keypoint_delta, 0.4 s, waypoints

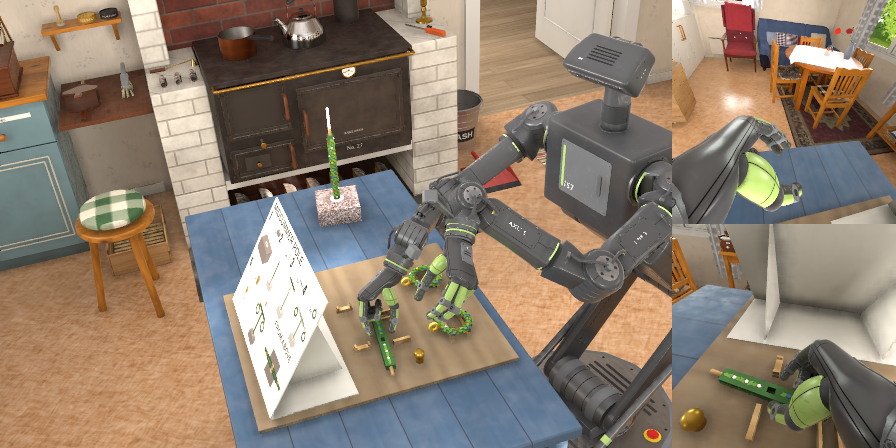R -8 1160 1305, 8 85 -52, -99 -1 -16, 18, tips 15 23 124, 16 70 125, 7 43 75, -10 40 66, -21 39 60. L 87 949 1129, -64 73 -24, -37 -2 93, 46, tips 15 -16 125, 24 -78 126, 6 -78 125, -10 -40 66, -21 -39 59. Base. Camera 1199, -5 55 83, 100 9 0

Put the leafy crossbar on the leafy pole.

R501514498483501497514501503t501508499i500493499m500500498r500500498l500500499 L500500500498500504502500496t500500500r500500500l500500500 B500500500
